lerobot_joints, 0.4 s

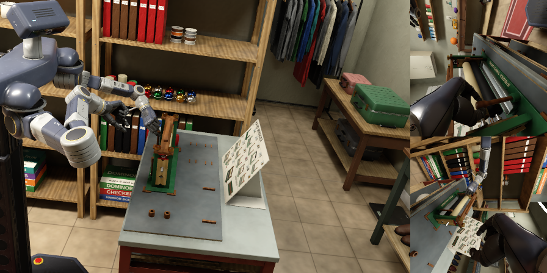R joints 36 99 -73 138 56 -64 10, 361 10 396, 72 4 -69, 0 100 6, 18, tips 15 24 124, 15 70 126, 6 44 74, -10 40 66, -21 39 60. L joints 93 68 -98 65 132 -65 -152, 460 477 141, 71 1 -71, -1 100 0, 4, tips 16 -32 124, 16 -59 125, 7 -45 63, -10 -43 55, -22 -42 51. Torso joints 667. Base. Camera 585 -1365 1114, 6 89 -46, 99 1 14
{"right_j1.pos": 35.9, "right_j2.pos": 99.1, "right_j3.pos": -73.5, "right_j4.pos": 137.6, "right_j5.pos": 56.0, "right_j6.pos": -64.0, "right_j7.pos": 10.0, "right_grip.pos": 19, "right_thumb_x.pos": 15.4, "right_thumb_y.pos": 23.7, "right_thumb_z.pos": 124.1, "right_index_x.pos": 15.3, "right_index_y.pos": 70.2, "right_index_z.pos": 125.6, "right_middle_x.pos": 6.4, "right_middle_y.pos": 43.7, "right_middle_z.pos": 74.1, "right_ring_x.pos": -9.9, "right_ring_y.pos": 40.0, "right_ring_z.pos": 65.7, "right_little_x.pos": -21.4, "right_little_y.pos": 38.9, "right_little_z.pos": 59.5, "left_j1.pos": 92.6, "left_j2.pos": 67.9, "left_j3.pos": -98.0, "left_j4.pos": 64.7, "left_j5.pos": 131.9, "left_j6.pos": -64.6, "left_j7.pos": -152.0, "left_grip.pos": 5, "left_thumb_x.pos": 15.6, "left_thumb_y.pos": -32.5, "left_thumb_z.pos": 124.0, "left_index_x.pos": 15.7, "left_index_y.pos": -58.9, "left_index_z.pos": 125.1, "left_middle_x.pos": 6.8, "left_middle_y.pos": -44.7, "left_middle_z.pos": 62.6, "left_ring_x.pos": -10.0, "left_ring_y.pos": -43.1, "left_ring_z.pos": 55.5, "left_little_x.pos": -21.9, "left_little_y.pos": -41.7, "left_little_z.pos": 50.6, "t1.pos": 666.6, "forward.pos": 0.0, "left.pos": 0.0, "turn_left.pos": 0.0}

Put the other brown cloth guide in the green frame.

{"right_j1.pos": 35.9, "right_j2.pos": 99.1, "right_j3.pos": -73.5, "right_j4.pos": 137.6, "right_j5.pos": 56.0, "right_j6.pos": -64.0, "right_j7.pos": 10.0, "right_grip.pos": 18, "right_thumb_x.pos": 15.6, "right_thumb_y.pos": 23.8, "right_thumb_z.pos": 124.1, "right_index_x.pos": 15.4, "right_index_y.pos": 69.6, "right_index_z.pos": 125.5, "right_middle_x.pos": 6.3, "right_middle_y.pos": 43.2, "right_middle_z.pos": 73.3, "right_ring_x.pos": -9.9, "right_ring_y.pos": 40.1, "right_ring_z.pos": 65.5, "right_little_x.pos": -21.0, "right_little_y.pos": 39.2, "right_little_z.pos": 59.6, "left_j1.pos": 92.2, "left_j2.pos": 67.0, "left_j3.pos": -97.9, "left_j4.pos": 63.6, "left_j5.pos": 131.5, "left_j6.pos": -64.6, "left_j7.pos": -152.8, "left_grip.pos": 0, "left_thumb_x.pos": 18.3, "left_thumb_y.pos": -52.5, "left_thumb_z.pos": 117.0, "left_index_x.pos": 18.6, "left_index_y.pos": -40.9, "left_index_z.pos": 117.7, "left_middle_x.pos": 6.8, "left_middle_y.pos": -44.7, "left_middle_z.pos": 62.5, "left_ring_x.pos": -10.2, "left_ring_y.pos": -43.4, "left_ring_z.pos": 55.3, "left_little_x.pos": -21.5, "left_little_y.pos": -41.7, "left_little_z.pos": 50.6, "t1.pos": 666.6, "forward.pos": 0.0, "left.pos": -0.1, "turn_left.pos": 0.0}
